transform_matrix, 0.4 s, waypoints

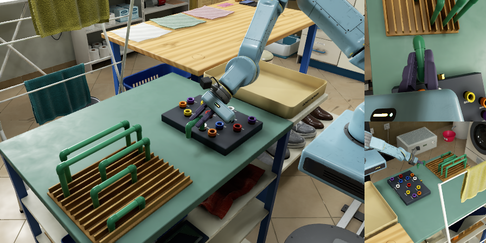R 434 388 128, 22 77 -59, 93 2 37, 13. Camera -71 953 612, 59 -60 -54, -71 -70 0
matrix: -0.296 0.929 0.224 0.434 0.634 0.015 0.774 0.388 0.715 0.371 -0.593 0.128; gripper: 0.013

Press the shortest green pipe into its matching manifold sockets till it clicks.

matrix: -0.293 0.928 0.229 0.448 0.630 0.007 0.777 0.247 0.719 0.372 -0.587 0.122; gripper: 0.000
